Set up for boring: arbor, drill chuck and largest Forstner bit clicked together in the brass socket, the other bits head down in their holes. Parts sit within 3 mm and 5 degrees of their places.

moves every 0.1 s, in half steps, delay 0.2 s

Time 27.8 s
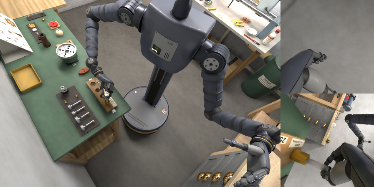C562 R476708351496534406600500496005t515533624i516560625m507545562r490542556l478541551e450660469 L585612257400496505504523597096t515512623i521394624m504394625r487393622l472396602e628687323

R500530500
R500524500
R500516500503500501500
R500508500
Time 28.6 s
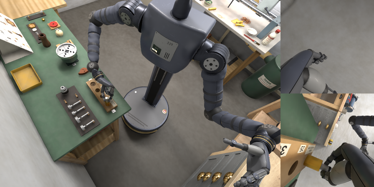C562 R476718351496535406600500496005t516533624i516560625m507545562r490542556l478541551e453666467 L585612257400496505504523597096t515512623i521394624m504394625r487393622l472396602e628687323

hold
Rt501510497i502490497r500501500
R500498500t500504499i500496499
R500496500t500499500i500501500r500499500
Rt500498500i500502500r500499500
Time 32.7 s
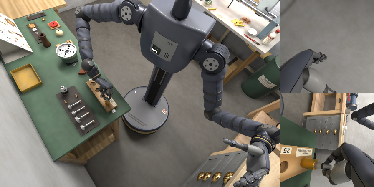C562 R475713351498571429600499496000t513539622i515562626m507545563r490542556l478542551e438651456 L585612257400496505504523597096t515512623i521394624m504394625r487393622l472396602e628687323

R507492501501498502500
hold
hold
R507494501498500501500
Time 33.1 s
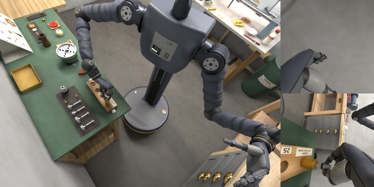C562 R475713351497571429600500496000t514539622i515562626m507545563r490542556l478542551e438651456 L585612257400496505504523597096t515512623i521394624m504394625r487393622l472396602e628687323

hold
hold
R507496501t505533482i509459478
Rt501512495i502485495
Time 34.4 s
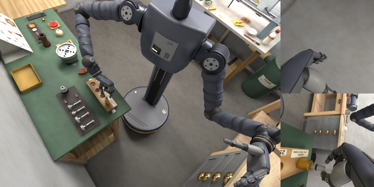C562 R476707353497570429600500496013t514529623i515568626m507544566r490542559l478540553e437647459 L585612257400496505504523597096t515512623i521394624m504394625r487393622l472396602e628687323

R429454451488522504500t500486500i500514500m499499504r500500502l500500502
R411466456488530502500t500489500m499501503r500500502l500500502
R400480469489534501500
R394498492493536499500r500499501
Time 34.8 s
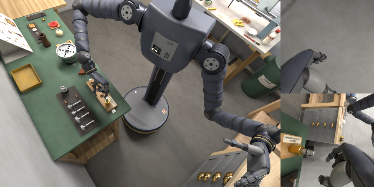C562 R466697346488566426599502486029t515517625i515578626m507542572r490542564l478540558e436643459 L585612257400496505504523597096t515512623i521394624m504394625r487393622l472396602e628687323

R395510510496538500500r500499501
R399524526499538498500
R405532538501536497500r500499501
R412538551503534496500
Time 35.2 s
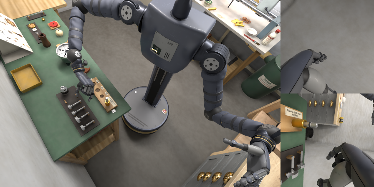C562 R443695344469562428592500461037t515511624i515582626m506544574r490541565l478539559e436640461 L585612257400496505504523597096t515512623i521394624m504394625r487393622l472396602e628687323

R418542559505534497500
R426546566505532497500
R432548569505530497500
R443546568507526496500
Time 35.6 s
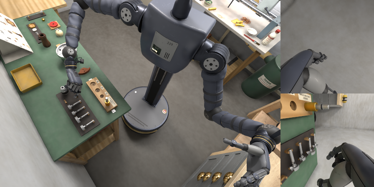C562 R423703354453564439579499438037t515511624i515583626m506544574r490540566l478539559e438636467 L585612257400496505504523597096t515512623i521394624m504394625r487393622l472396602e628687323

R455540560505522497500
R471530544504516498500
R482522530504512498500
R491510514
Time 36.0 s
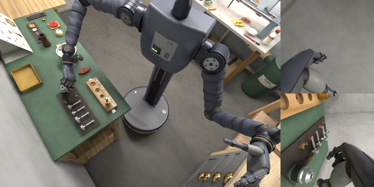C562 R410713368444568452566500425037t515511624i515583626m506544574r490540566l478539559e441635472 L585612257400496505504523597096t515512623i521394624m504394625r487393622l472396602e628687323

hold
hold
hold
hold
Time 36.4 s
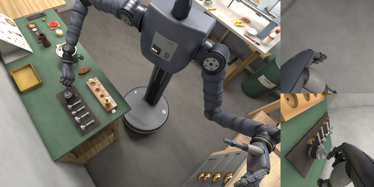C562 R408715372443569455562500421037t515511624i515583626m506544574r490540566l478539559e442636473 L585612257400496505504523597096t515512623i521394624m504394625r487393622l472396602e628687323

R510484493500496500500
R520468483500490500500
R528456476500482500500
R530460475500476500500
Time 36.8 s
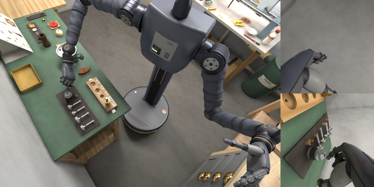C562 R409713371443569454563501422037t515511624i515583626m506544574r490540566l478539559e441635473 L585612257400496505504523597096t515512623i521394624m504394625r487393622l472396602e628687323

R528498476500474500500
R520536478499476498500
R510546484501482497500
R501534488502490499500
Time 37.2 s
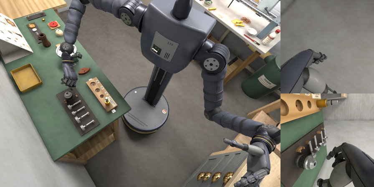C562 R416710366452569446575501434037t515511624i515583626m506544574r490540566l478539559e439632471 L586612257400496505504523597096t515512623i521394624m504394625r487393622l472396602e628687323

R499516494500496500500
R502504499500498500500
hold
hold
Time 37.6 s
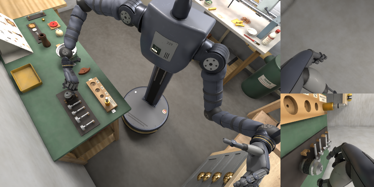C562 R416716363456569443580500440037t515511624i515583626m506544574r490540566l478539559e440642468 L585612257400496505504523597096t515512623i521394624m504394625r487393622l472396602e628687323

R495522496
R491540491
R492542489
R493532490
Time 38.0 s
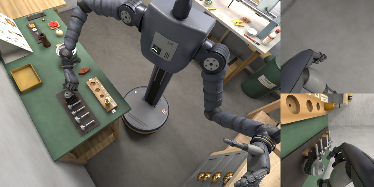C562 R416719363456569443580500440037t515511624i515583626m506544574r490540566l478539559e440643468 L585612257400496505504523597096t515512623i521394624m504394625r487393622l472396602e628687323

R497524495
R498516496
R499512498
R499508498
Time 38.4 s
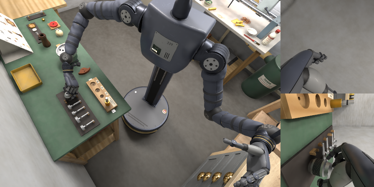C562 R414725361456569443580500440037t515511624i515583626m506544574r490540566l478539559e442651465 L585612257400496505504523597096t515512623i521394624m504394625r487393622l472396602e628687323

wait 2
Rt500504500i500496500
Rt500505500
Ri500496500
Rt500504500i500495500
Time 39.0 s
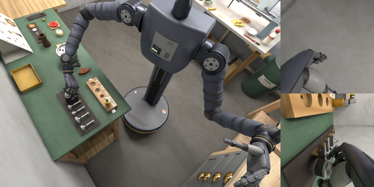C562 R414726361456569443580500440036t515512624i515582626m506544574r490540566l478539559e442652464 L585612257400496505504523597096t515512623i521394624m504394625r487393622l472396602e628687323

Rt500504500i500495500
Ri500494500
Rt500499500i500494500
Rt500504499i500495499
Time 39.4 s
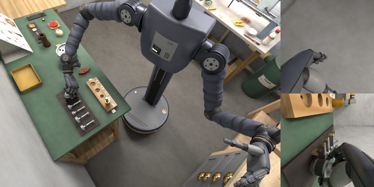C562 R414726361456569443580500440029t515516625i515577626m506544574r490540566l478539559e442652464 L585612257400496505504523597096t515512623i521394624m504394625r487393622l472396602e628687323

Rt501512498i501489498m500500498r500500498l501500498
Rt501519496i502483495m500500497r500500497
Rt501519496i502482495l501500497
R498492501t501520496i502481495m500500497r500500497
R500482500i502481496m500500497r500500497l501500498
R504468500500496500500m500500497l500500498
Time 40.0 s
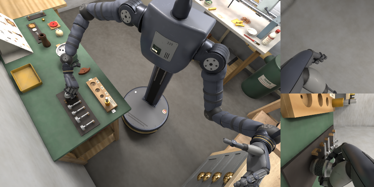C562 R414727361456569443580500440025t515519624i515573625m506544571r490540563l479540557e442652464 L585612257400496505504523597096t515512623i521394624m504394625r487393622l472396602e628687323

R511458499498490501500m501500497r500500497l500500498
R530448498498484501500
R553444493500478500500m500500497r500501497l500501498
R573444489500478500500
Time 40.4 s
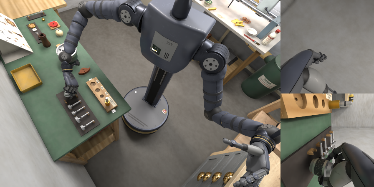C562 R415722361458569441582500442025t516519624i516573625m506544568r490540560l479540554e441648465 L585612257400496505504523597096t515512623i521394624m504394625r487393622l472396602e628687323

R583446486500478500500t499519496m500500497r500501498l500501498
R590450487499480498500
R590452487499480498500
R592454486500480500500m500501499r500501499l500501499
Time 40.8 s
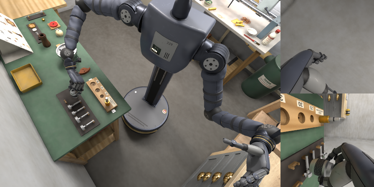C562 R429711359468569436590501456025t516519624i516573625m506544565r490541558l478541552e439640467 L585612257400496505504523597096t515512623i521394624m504394625r487393622l472396602e628687323

R589454485500482500500
R592458486500482500500
R592462486500480500500r500502499
R592466486499478498500
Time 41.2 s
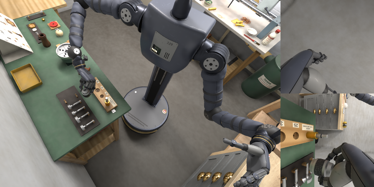C562 R447702356476569432595501467025t516519624i516573625m507544563r490541557l478541551e438636466 L585612257400496505504523597096t515512623i521394624m504394625r487393622l472396602e628687323

R586470487499478498500
R569482489500478500500
R550494492500480500500
R529506496499484498500e505534488
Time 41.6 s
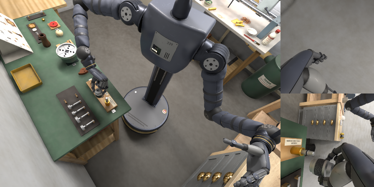C562 R466695353487569429598500482026t516519624i516573625m507545563r490543556l478542551e437640463 L585612257400496505504523597096t515512623i521394624m504394625r487393622l472396602e628687323

R513512500499488498500e505526493
hold
hold
hold
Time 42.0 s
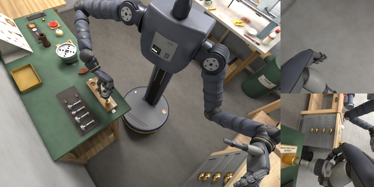C562 R476695351497569428600500495026t516519624i516573625m507545563r490543556l478542551e437646460 L585612257400496505504523597096t515512623i521394624m504394625r487393622l472396602e628687323

R500506500499500503500
R500514500498500505500
R503516501
R501514502
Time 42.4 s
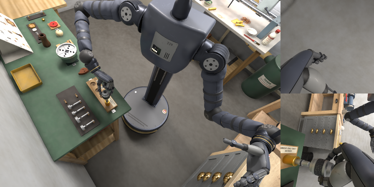C562 R476696351497569428600500496026t516519624i516573625m507545563r490543556l478542551e437647460 L585612257400496505504523597096t515512623i521394624m504394625r487393622l472396602e628687323

R501516502t498519496
R501516502
R501514502
R500510500
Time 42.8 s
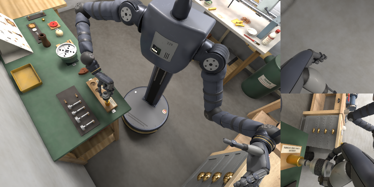C562 R476700351496569428600502496026t516519624i516573625m507545563r490543556l478542551e438649459 L585612257400496505504523597096t515512623i521394624m504394625r487393622l472396602e628687323

R500506500
hold
hold
R498508501500500496500t500524494i503476493
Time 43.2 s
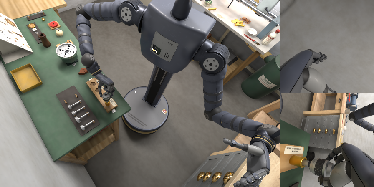C562 R476703351496569427600502496026t515519624i516573625m507545563r490543556l478542551e438650459 L585612257400496505504523597096t515512623i521394624m504394625r487393622l472396602e628687323

R496518502500500491500t502537488i505464486m500500501r499500501l501500501
R496524505499500489500t503543483i506458481
R495530503499500489500t506544483i507457481
R494534501502500490500t509544483r500500499
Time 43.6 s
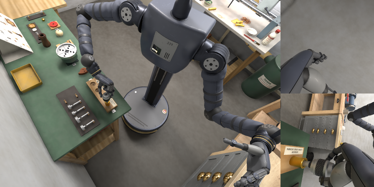C562 R476704351498568427600499496025t513519624i515573625m507545563r490543556l478542551e439651460 L586612257400496505504523597096t515512623i521394624m504394625r487393622l472396602e628687323

R494536501504500491500m500500499l500500499
R496534500
hold
R499518498505498504500
